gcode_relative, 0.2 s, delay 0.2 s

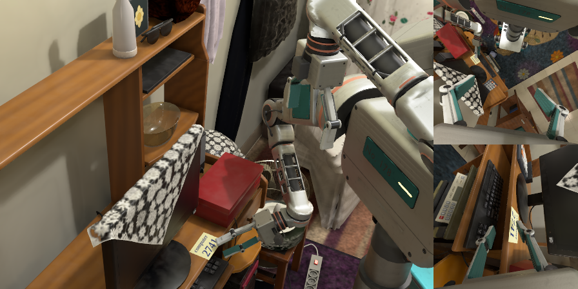R 366 -347 0, 91 -7 -41, 41 -4 91, 56. L 342 -28 678, 0 0 -100, 0 100 0, 144. Camera 856 790 1307, -29 -75 -59, -95 32 5

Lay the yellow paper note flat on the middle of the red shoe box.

T1 G91 G1 X1.2 Y-0.8 Z-0.2
